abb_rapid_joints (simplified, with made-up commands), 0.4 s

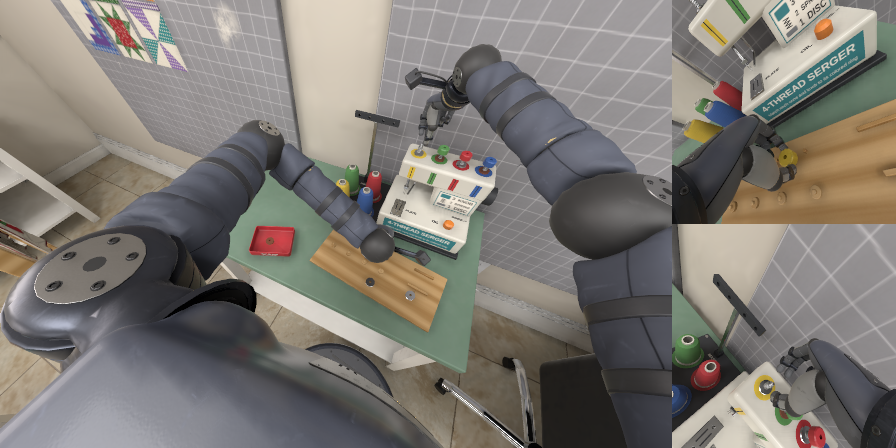R joints 91 -12 -82 32 70 -61 23, 714 119 268, 0 0 -100, 91 41 -1, 28, tips 15 25 125, 24 68 125, 6 68 125, -10 41 66, -21 39 59. L joints 78 28 -118 113 29 -78 118, 466 96 19, 0 0 -100, -98 -21 0, 10, tips 15 -29 124, 15 -65 125, 7 -44 67, -9 -40 59, -21 -40 54. Torso joints 678. Base. Head 32 54. Camera 113 39 627, 50 30 -81, 52 -85 0
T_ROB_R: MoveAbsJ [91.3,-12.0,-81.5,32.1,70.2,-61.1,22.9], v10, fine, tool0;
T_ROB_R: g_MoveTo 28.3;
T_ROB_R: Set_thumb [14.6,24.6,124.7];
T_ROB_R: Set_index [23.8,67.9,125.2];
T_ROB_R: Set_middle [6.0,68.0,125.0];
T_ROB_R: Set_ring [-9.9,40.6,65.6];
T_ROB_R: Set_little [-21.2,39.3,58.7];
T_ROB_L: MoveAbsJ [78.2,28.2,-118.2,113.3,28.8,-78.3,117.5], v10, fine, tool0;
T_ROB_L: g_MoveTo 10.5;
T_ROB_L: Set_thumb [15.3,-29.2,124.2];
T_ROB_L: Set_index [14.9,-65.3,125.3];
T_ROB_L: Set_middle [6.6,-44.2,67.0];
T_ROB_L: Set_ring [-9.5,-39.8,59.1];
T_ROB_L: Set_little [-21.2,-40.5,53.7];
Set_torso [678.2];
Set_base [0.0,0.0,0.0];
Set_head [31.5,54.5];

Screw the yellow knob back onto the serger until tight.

T_ROB_R: MoveAbsJ [93.3,5.1,-84.1,54.8,72.1,-64.2,28.9], v300, fine, tool0;
T_ROB_R: g_MoveTo 28.1;
T_ROB_R: Set_thumb [14.8,23.8,124.7];
T_ROB_R: Set_index [23.7,67.6,125.1];
T_ROB_R: Set_middle [5.9,67.7,125.0];
T_ROB_R: Set_ring [-10.0,40.2,65.4];
T_ROB_R: Set_little [-21.2,39.2,59.7];
T_ROB_L: MoveAbsJ [85.3,30.4,-114.8,118.2,36.6,-80.8,114.0], v200, fine, tool0;
T_ROB_L: g_MoveTo 0.0;
T_ROB_L: Set_thumb [16.3,-42.7,120.8];
T_ROB_L: Set_index [17.2,-51.7,121.7];
T_ROB_L: Set_middle [6.6,-44.2,63.4];
T_ROB_L: Set_ring [-9.5,-40.8,57.0];
T_ROB_L: Set_little [-21.3,-41.5,51.3];
Set_torso [679.5];
Set_base [0.2,0.0,0.0];
Set_head [31.4,54.4];
